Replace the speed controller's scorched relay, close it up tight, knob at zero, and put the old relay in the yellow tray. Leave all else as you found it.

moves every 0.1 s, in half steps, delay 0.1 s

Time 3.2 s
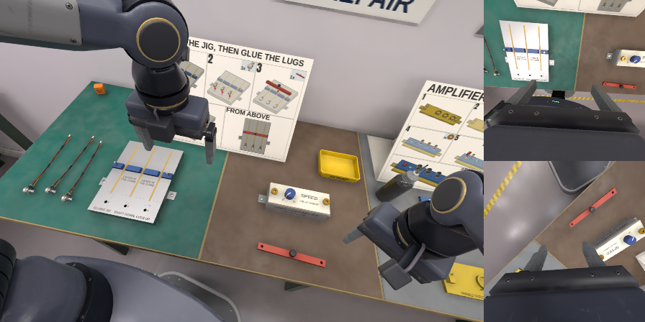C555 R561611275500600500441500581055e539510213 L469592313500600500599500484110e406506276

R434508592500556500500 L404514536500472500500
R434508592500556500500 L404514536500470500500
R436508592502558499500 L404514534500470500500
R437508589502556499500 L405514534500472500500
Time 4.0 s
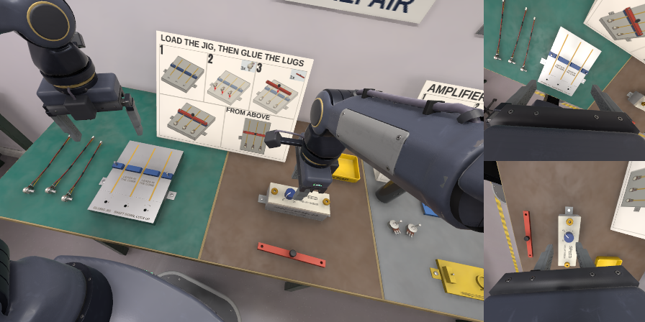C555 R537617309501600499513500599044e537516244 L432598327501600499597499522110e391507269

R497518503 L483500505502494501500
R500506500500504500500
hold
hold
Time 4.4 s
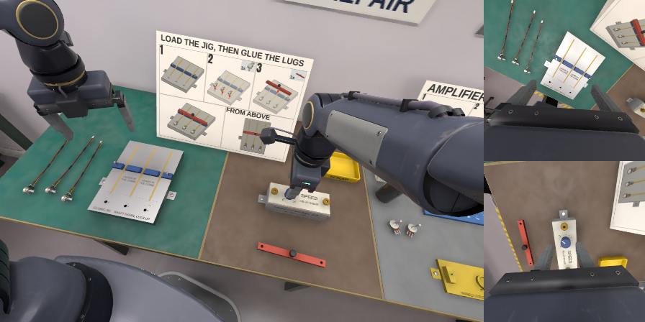C555 R536619310500600499519500598044e537516246 L430598328500600500597500525110e390507268

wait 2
R501498496
L501498496
R501498496
L499498498
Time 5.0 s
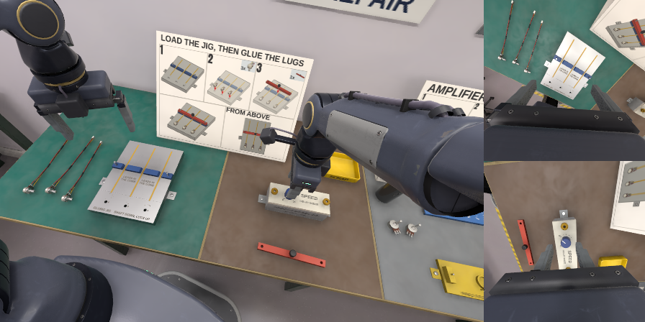C555 R537619310500600500519500598044e537516245 L430598328500600500597500525110e390507268

hold
hold
R502508499
R504522499
R508538500
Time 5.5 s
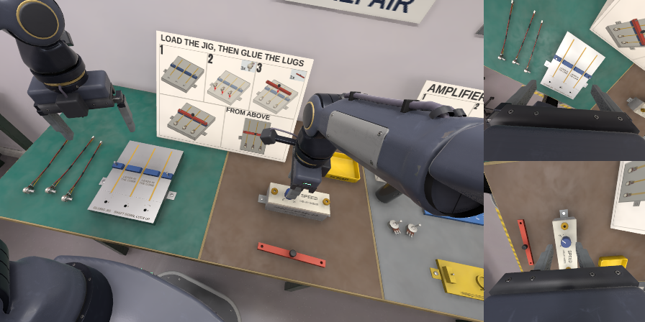C555 R537621310500600500519500598044e538517247 L430598328500600500597500525110e390507268

R508548500502500501500
R504544499
R501530498
R499514498
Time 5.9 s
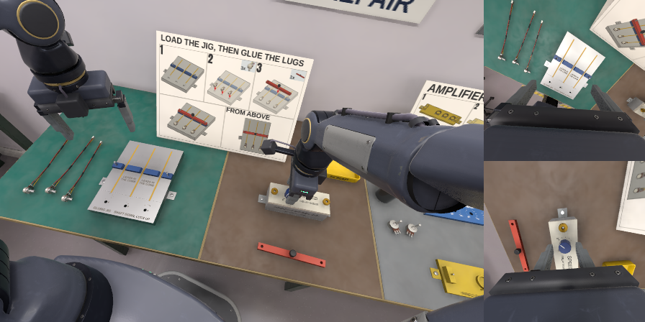C555 R538630310500600500519500598044e539520251 L430598328500600500597500525110e390507268

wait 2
R499498498500500500460
R499500498500500500460
R499500498500500500460
hold
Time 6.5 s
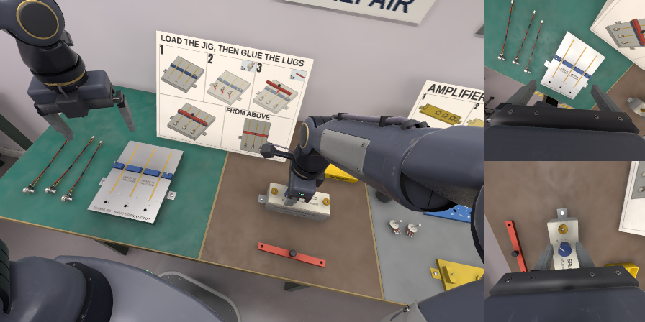C555 R538631310500600500519500598043e539520251 L430598328500600500597500525110e390507268

R499498498500500500460
R499498498500500500472
hold
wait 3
R499488496
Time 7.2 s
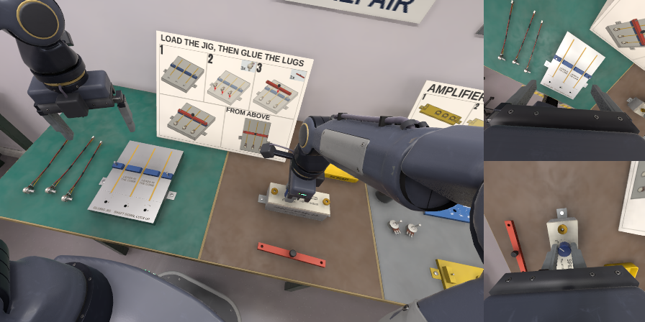C555 R538631310500600500519500598025e539520251 L430598328500600500597500525110e390507268

R499476496
R498464494
R497464488
R493470467
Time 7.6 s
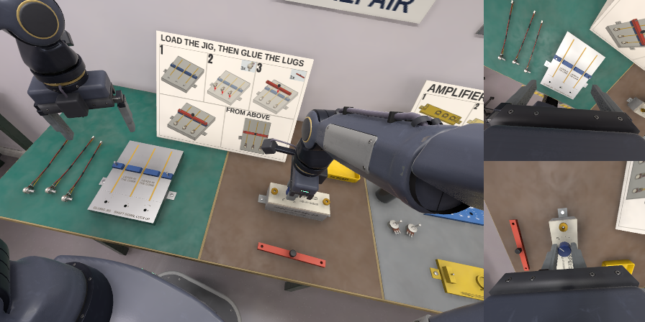C555 R538625309500600500519500598025e538518248 L430598328500600500597500525110e390507268

R487484445
R485504427
R483526422
R489558443e509504502
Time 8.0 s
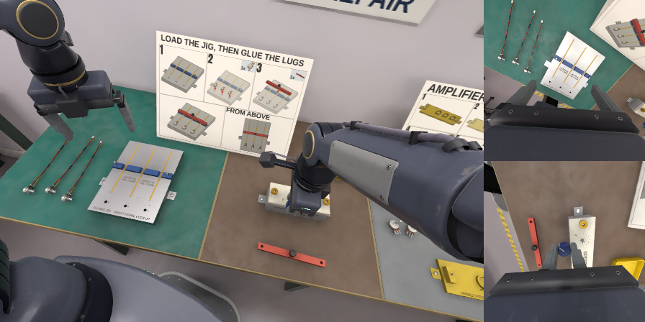C555 R535626296500600500519500598025e537513238 L430598328500600500597500525110e390507268

R494580471e515522540
R497580488e513530555
R498564494
R499542496
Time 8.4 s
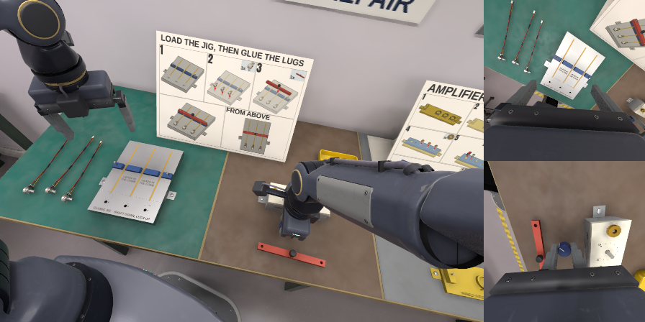C555 R534642292500600500519500598025e540519248 L430598328500600500597500525110e390507269

R499522498
R499510498
hold
hold
R499498498
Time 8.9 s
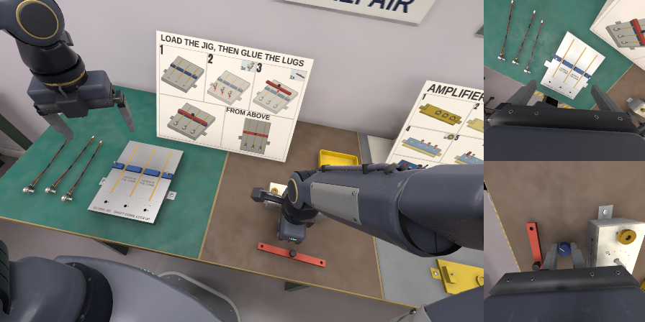C555 R534645292500600500519500598025e540520250 L430598328500600500597500525110e390507269

hold
hold
hold
R499500498500500500517
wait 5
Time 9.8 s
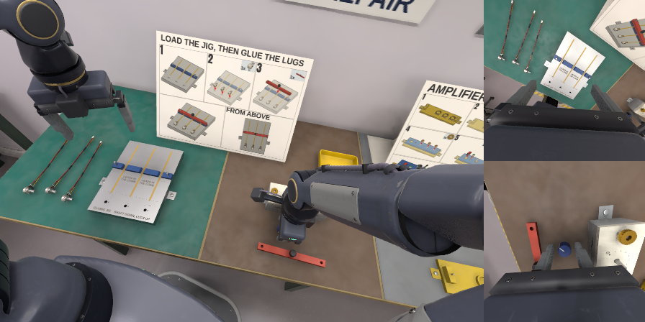C555 R534645292500600500519500598042e540520250 L430598328500600500597500525110e390507269

R499492498
R499480498
R500460500
R499432502
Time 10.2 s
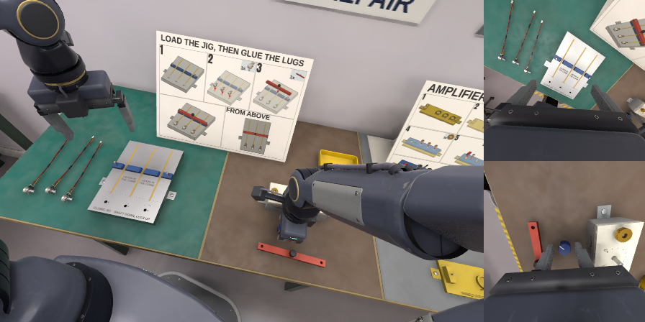C555 R534641292500600500519500598042e539518247 L430598328500600500597500525110e390507268

R495416512500500500490
R488422532
R485446558
R478474580
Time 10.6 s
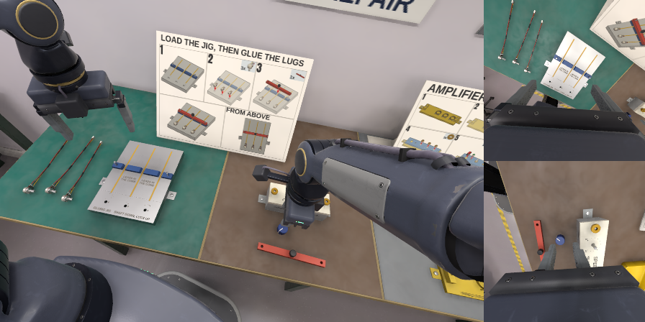C555 R532626299500600500519500598032e537514241 L430598328500600500597500525110e390507269

R476498581
R481516561
R490526532
R497530511
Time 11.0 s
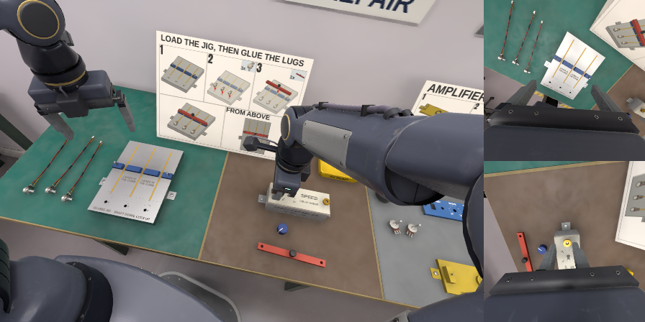C555 R529628312500600500519500598032e535519252 L430598328500600500597500525110e390507268

R500526500
hold
hold
hold
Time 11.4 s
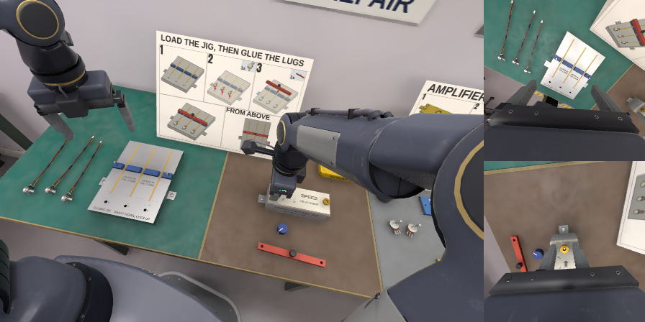C555 R529632312500600500519500598032e535520254 L430598328500600500597500525110e390507268

R499500498500500500468
hold
hold
R499498498
hold
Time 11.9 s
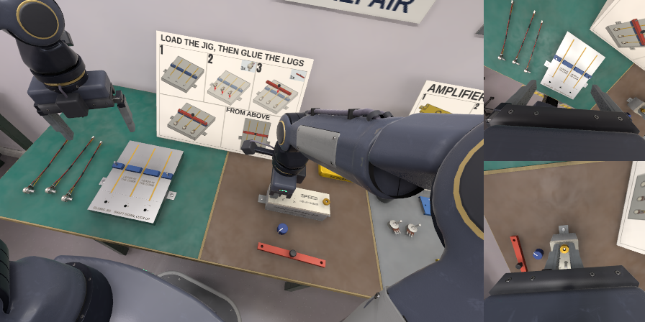C555 R529632312500600500519500598017e535520255 L430598328500600500597500525110e390507268

hold
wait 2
R499498498502456499500
R499498498502412499500e531512494
R499498498500392500500
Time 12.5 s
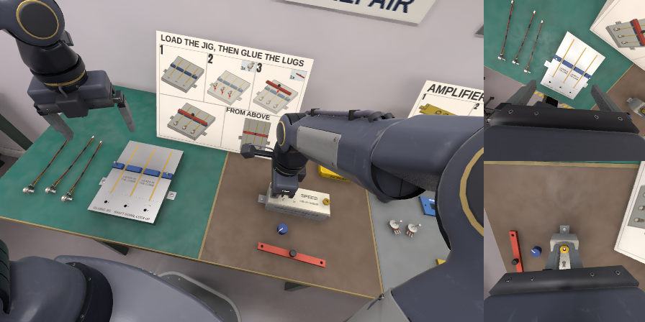C555 R529632312500600500489500599017e538521254 L430598328500600500597500525110e390507268

R499498498500392500500
R500498500500394500500
R500498500500392500500
R498498501500394500500
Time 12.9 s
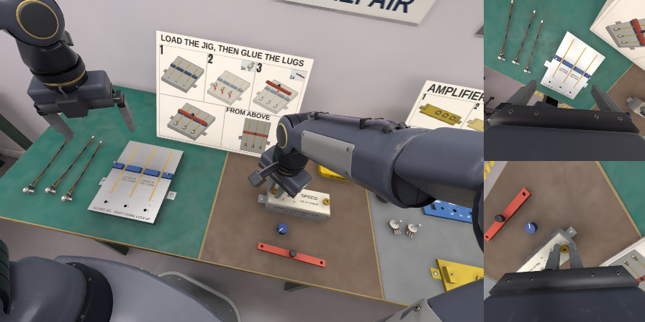C555 R529632312500600500421500561017e544524253 L430598328500600500597500525110e390507268

R498498501500394500500
R498498501500394500500e532520496
R498498501500392500500
R498498501500392500500
